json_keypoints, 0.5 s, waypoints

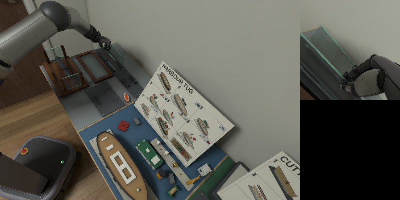R 628 -307 905, 3 -3 -100, 77 -63 4, 0, tips 13 33 105, 20 43 106, 5 44 104, -8 34 51. Base. Camera -156 -669 1565, 60 1 -80, 22 -96 15
{"arm": {"points": [624.1, -303.7, 1025.1, 619.8, -300.4, 904.8, 635.3, -313.0, 905.6], "thumb": [12.6, 32.9, 104.6], "index": [20.2, 43.1, 105.8], "middle": [5.0, 44.3, 104.2], "ring": [-8.3, 33.8, 51.4]}, "base": [0.0, 0.0, 0.000]}

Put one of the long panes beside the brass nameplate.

{"arm": {"points": [612.5, -293.6, 1136.2, 608.3, -290.3, 1015.9, 623.8, -302.9, 1016.7], "thumb": [14.5, 48.1, 98.6], "index": [18.3, 37.1, 102.8], "middle": [4.8, 40.8, 102.4], "ring": [-8.2, 34.3, 48.3]}}
